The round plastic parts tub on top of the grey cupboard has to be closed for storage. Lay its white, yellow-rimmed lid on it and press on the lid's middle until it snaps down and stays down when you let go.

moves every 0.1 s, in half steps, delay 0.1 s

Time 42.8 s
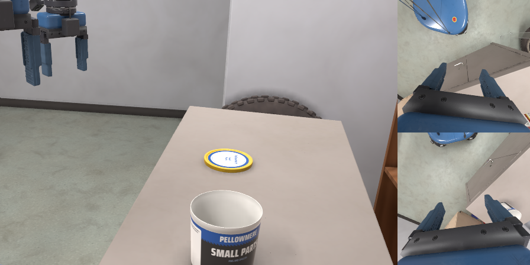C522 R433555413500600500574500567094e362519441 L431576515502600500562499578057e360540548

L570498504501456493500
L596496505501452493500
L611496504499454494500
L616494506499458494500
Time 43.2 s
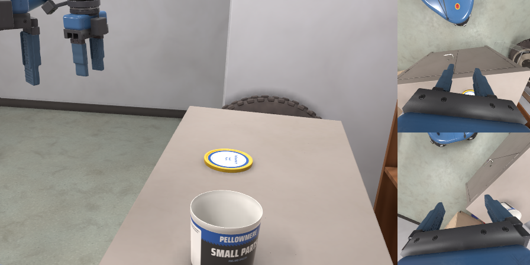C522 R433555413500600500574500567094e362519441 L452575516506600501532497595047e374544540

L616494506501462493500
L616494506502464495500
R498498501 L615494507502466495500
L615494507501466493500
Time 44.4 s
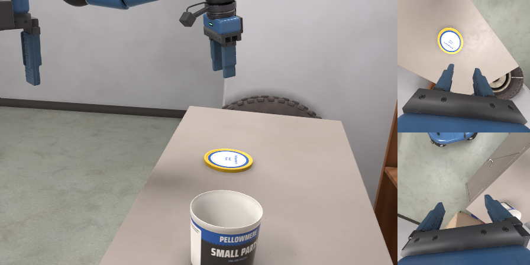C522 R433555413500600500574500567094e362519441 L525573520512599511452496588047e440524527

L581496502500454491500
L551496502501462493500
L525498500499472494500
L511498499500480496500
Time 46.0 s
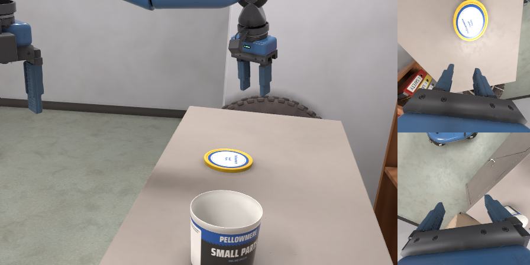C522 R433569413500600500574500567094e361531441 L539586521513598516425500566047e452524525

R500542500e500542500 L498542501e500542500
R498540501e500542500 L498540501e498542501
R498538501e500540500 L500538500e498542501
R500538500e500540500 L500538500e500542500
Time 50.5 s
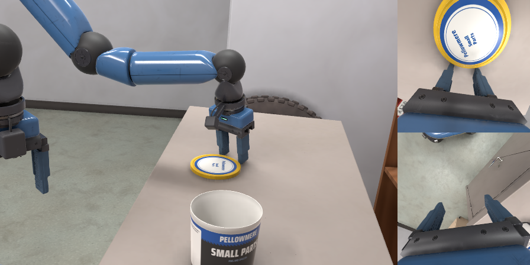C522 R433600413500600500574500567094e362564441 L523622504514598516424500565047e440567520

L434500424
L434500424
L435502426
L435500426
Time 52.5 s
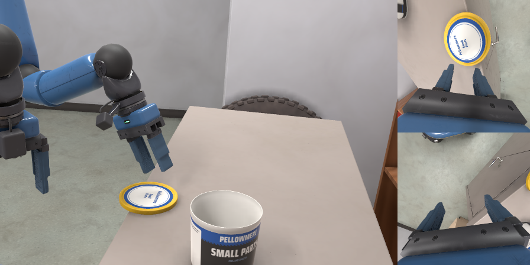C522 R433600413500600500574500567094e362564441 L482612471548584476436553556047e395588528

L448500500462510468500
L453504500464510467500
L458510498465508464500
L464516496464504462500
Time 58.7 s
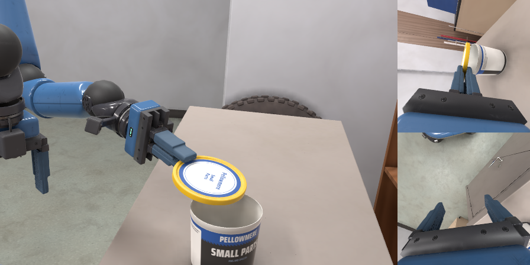C522 R433600413500600500574500567094e362564441 L503585422571519432486598513009e404584517

L523504479
L525508475499500498500
L524512478
L519512481
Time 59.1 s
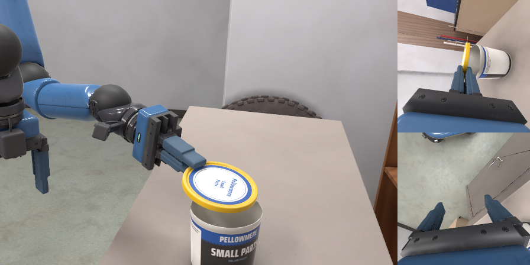C522 R433600413500600500574500567094e362564441 L508587417571519432487598513009e409582512

L512514489
L504514495
L500510500
L500508500
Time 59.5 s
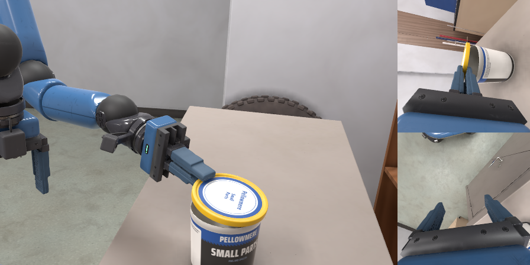C522 R433600413500600500574500567094e362564441 L510590415571519432487598513009e410581510

L498506501
L496502502
L496500505
L496500505500500500510
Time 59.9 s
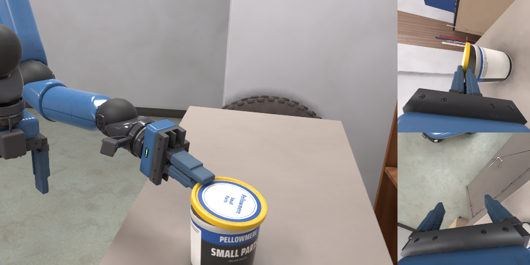C522 R433600413500600500574500567094e362564441 L509591416571519432487598513009e410581511

L497500504500500500507
hold
hold
L498498501
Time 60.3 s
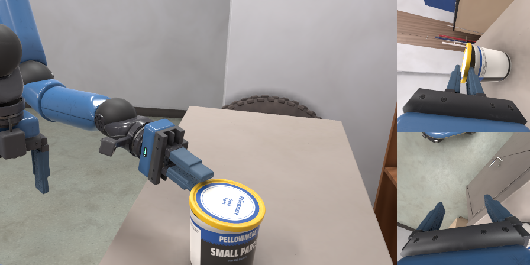C522 R433600413500600500574500567094e362564441 L509591416571519432487598513018e410581511

L494498506
L490500507
L492504506
L494504506
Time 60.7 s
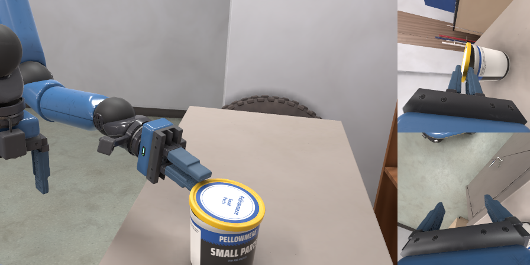C522 R433600413500600500574500567094e362564441 L508591417571519432486598513016e408582512

L496506505
L497508504
L496510505
L494508506
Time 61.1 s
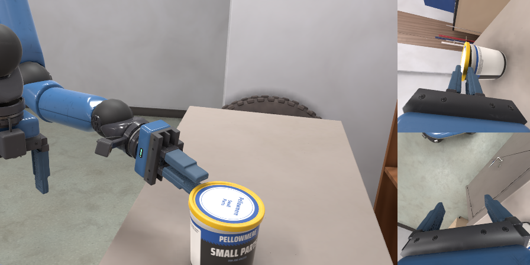C522 R433600413500600500574500567094e362564441 L507593418571519432486598513016e407583513

L494504506
L494498506501500502485
L496486505506500508500
L500474500514500513500
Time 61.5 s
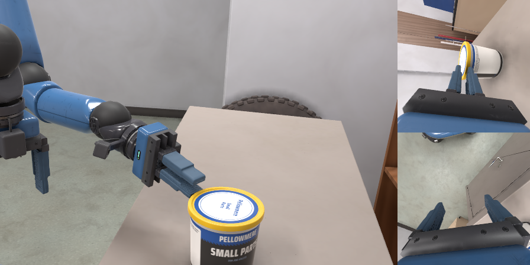C522 R433600413500600500574500567094e362564441 L506593419571522433484598515016e407583514

L506470494518500517500
L510472490520500521500
L515480485522500524500
L517490482522500524500
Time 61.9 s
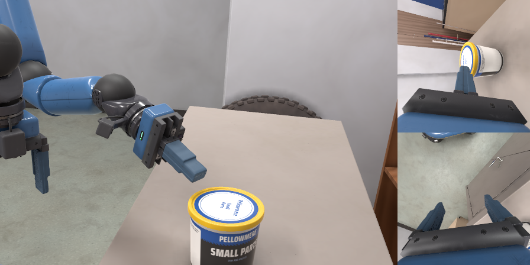C522 R433600413500600500574500567094e362564441 L508587417566542437470591529000e413579508

L523498479521500523500
L525502475521500523500
L527508474522500524500
L527512474521500523500
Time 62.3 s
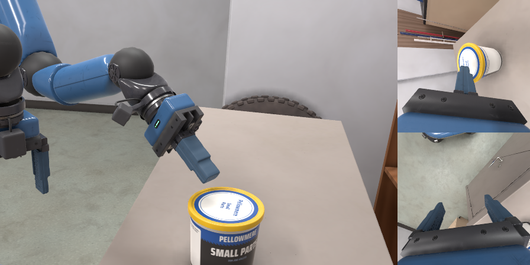C522 R433600413500600500574500567094e362564441 L513587413558560445457580541000e424569497

L523514479519500519500
L517514482516500517500
L513510486511500512500
L509506491506500508500
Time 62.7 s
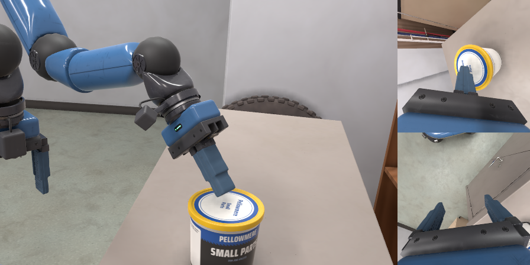C522 R433600413500600500574500567094e362564441 L518591408548575454446566552000e433558489

hold
hold
hold
hold
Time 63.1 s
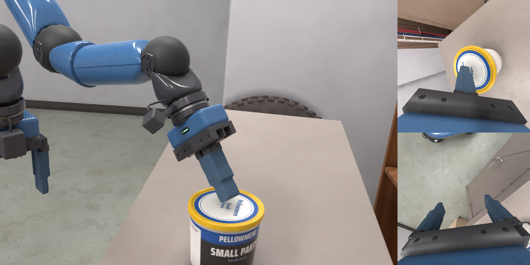C522 R433600413500600500574500567094e362564441 L518591407547576455445565553000e434557488

hold
L500504500
L502508499
L502510499
L500510500
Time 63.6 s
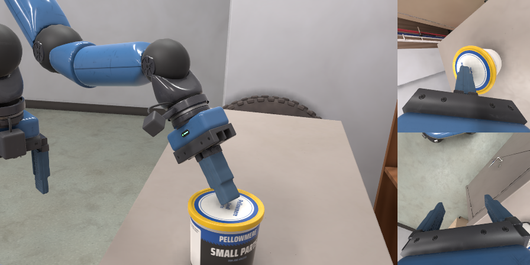C522 R433600413500600500574500567094e362564441 L519593407547576455445565553000e434556488

L498510501
L498512501
L498518501503500501500
L499522503
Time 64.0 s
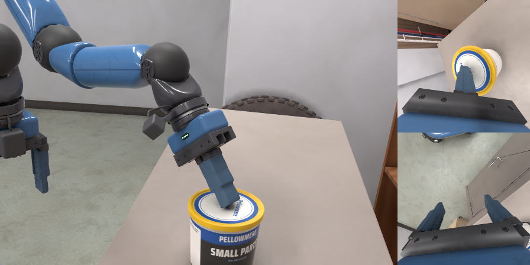C522 R433600413500600500574500567094e362564441 L518594407547576455445565552000e434556488

L501526502
L499530503
L499534503
L499536503
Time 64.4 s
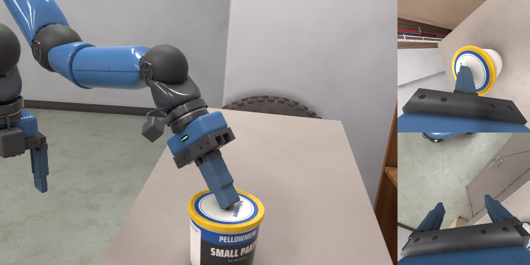C522 R432600413500600500574500567094e362564441 L519594407548575454446566552000e433557488

L504504498500500500500
L502504499502500504500
hold
hold
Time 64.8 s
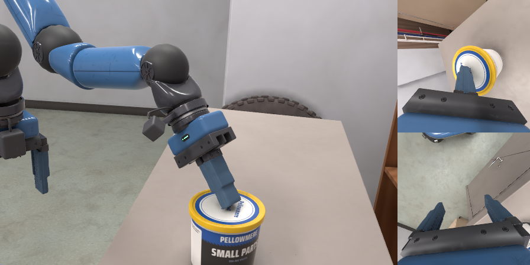C522 R433600413500600500574500567094e362564441 L519594407547575455445566552000e434557488

L499508503
hold
hold
L497504504504500503500
L497498504
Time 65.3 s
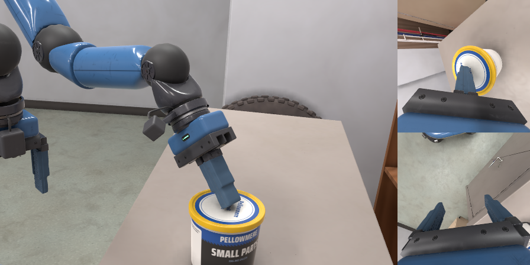C522 R433600413500600500574500567094e362564441 L519594407547576455445565553000e434557488

L498490501
L498482501
L500482500
hold
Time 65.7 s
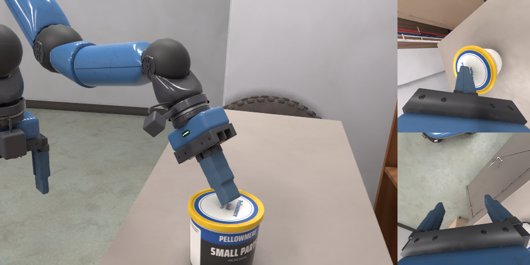C522 R433600413500600500574500567094e362564441 L519591407547577456445564553000e434556488

hold
hold
L494480506500500500513
L484458513500500500540
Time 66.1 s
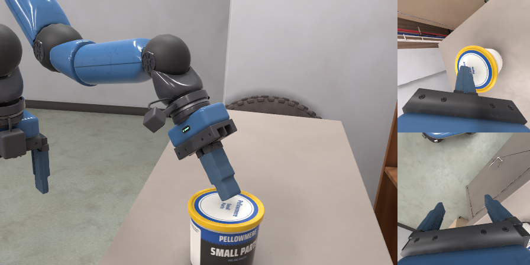C522 R433600413500600500574500567094e362564441 L518590407547577456445564553000e434556488

L469442528500500500540
L455436542500500500540
L443440555500500500540
L439452560500500500540
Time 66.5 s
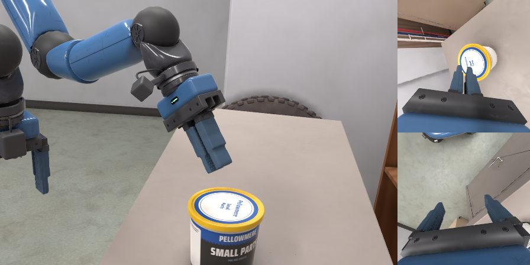C522 R433600413500600500574500567094e362564441 L511578414547576455445565553025e429564493

L443466555501500502540
L452476546501500502533
L463484533
L476490522
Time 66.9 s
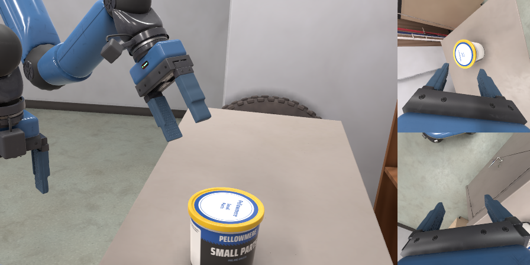C522 R433600413500600500574500567094e362564441 L499570426547576455445565553080e423570498

L488496511
L496500505
hold
hold
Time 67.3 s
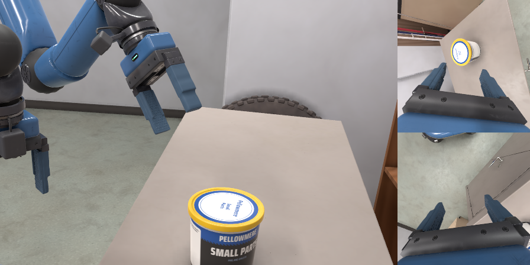C522 R433600413500600500574500567094e362564441 L497570428546577456445564553080e422571499

hold
hold
hold
hold
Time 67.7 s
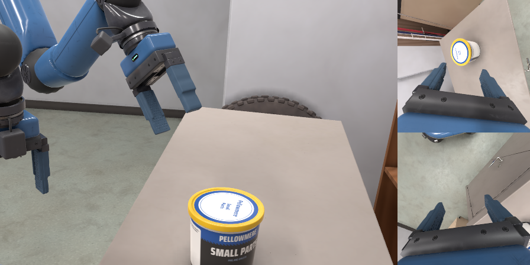C522 R433600413500600500574500567094e362564441 L497570428546577456445564553080e423571499

hold
hold
hold
hold
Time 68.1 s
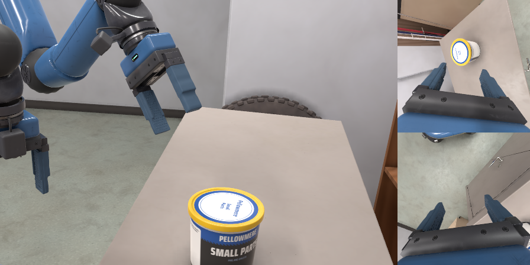C522 R433600413500600500574500567094e362564441 L497570428546577456445564553080e423571499

done
